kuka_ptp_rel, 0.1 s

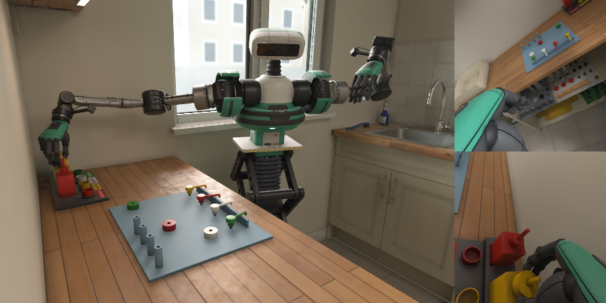R joints 120 111 -96 44 100 -73 -56, 167 -832 132, 0 -1 -100, 97 -26 0, 35, tips 15 22 124, 24 72 126, 6 72 125, -10 40 66, -21 39 59. L joints 113 91 -70 129 128 -84 -15, 298 236 337, 0 0 -100, -46 89 0, 96, tips 15 12 123, 21 -106 124, 4 -106 125, -13 -107 122, -28 -104 102. Torso joints 298. Base. Camera 1295 -510 438, -94 23 -26, 24 97 0

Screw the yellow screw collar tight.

R: PTP_REL {A1 -1.36, A2 2.04, A3 0.38, A4 4.17, A5 -1.95, A6 2.65, A7 6.40}
R: GRIP(16.6)
R: SET_thumb({thumb_x 0.1, thumb_y 1.1, thumb_z -0.3})
